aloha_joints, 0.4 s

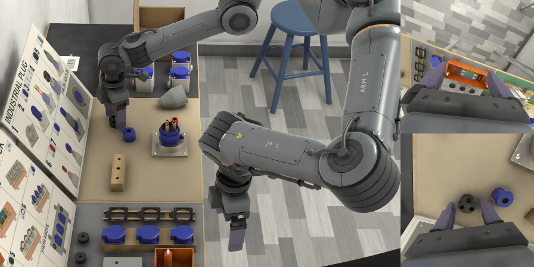R joints 11 4 9 60 -5 -71 -23, 465 -322 23, 0 0 -100, -32 95 0, 58. L joints 54 64 -91 122 -68 -31 142, 290 290 212, 0 0 -100, 0 100 0, 94. Torso joints 679. Base. Camera 573 1152 1271, -18 -73 -66, -98 21 3
[0.934, 1.121, -1.587, 2.129, -1.179, -0.535, 2.472, 1.00, 0.199, 0.061, 0.148, 1.040, -0.085, -1.246, -0.406, 0.61, 0.679, 0.000, 0.000, 0.000]

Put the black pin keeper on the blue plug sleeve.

[0.934, 1.121, -1.587, 2.129, -1.179, -0.535, 2.472, 1.00, 0.200, 0.062, 0.148, 1.037, -0.084, -1.243, -0.406, 0.19, 0.679, 0.000, 0.000, 0.000]
